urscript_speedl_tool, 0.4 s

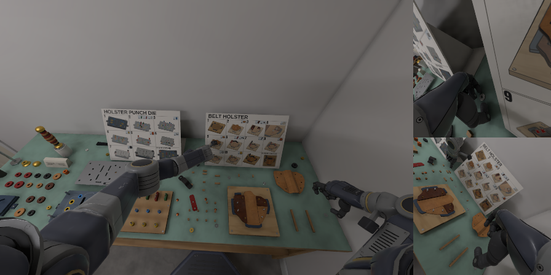R 425 575 199, 0 100 0, -37 0 93, 35, tips 15 13 111, 15 81 112, 6 43 74, -10 41 66, -21 39 60. L -82 773 498, 0 100 0, 74 0 -67, 14, tips 17 -26 106, 18 -67 107, 6 -43 74, -10 -41 66, -22 -39 59. Base. Head 3 48. Camera 768, 0 74 67, 100 0 0

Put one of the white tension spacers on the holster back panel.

speedl(in_tool([0.000, 0.000, 0.000, 0.00, 0.00, 0.00]), a=5) # right
rq_move(163) # right
set_thumb([0.000, 0.000, 0.000]) # right
set_index([0.000, 0.000, 0.000]) # right
set_middle([0.000, 0.000, 0.000]) # right
set_ring([0.000, 0.000, 0.000]) # right
set_little([0.000, 0.000, 0.000]) # right
speedl(in_tool([0.000, 0.000, 0.000, 0.00, 0.00, 0.00]), a=5) # left
rq_move(239) # left
set_thumb([0.000, -0.013, 0.001]) # left
set_index([0.000, 0.017, 0.000]) # left
set_middle([0.000, 0.000, 0.000]) # left
set_ring([0.000, 0.000, 0.000]) # left
set_little([0.000, 0.000, 0.000]) # left
set_base([0.000, 0.000, 0.000])
set_head([0.00, 0.00])
